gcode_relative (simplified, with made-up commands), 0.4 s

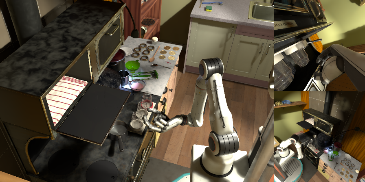R 444 -209 886, 89 -21 40, 30 94 -17, 38, tips 22 36 177, 34 95 178, 9 95 178, -14 57 94, -30 56 84. Base. Camera 323 899 2056, 12 -74 -66, -99 -17 0

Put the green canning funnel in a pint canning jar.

G91 G1 X0.1 Y-7.3 Z23.8 A-16.1 B-1.7 C4.3 S23.8
M100 (thumb) 0.1 7.4 -1.9
M100 (index) -0.5 -3.8 -0.4
M100 (middle) 0.0 -5.4 -1.4
M100 (ring) 0.1 0.0 -1.0
M100 (little) -0.2 0.0 -1.0
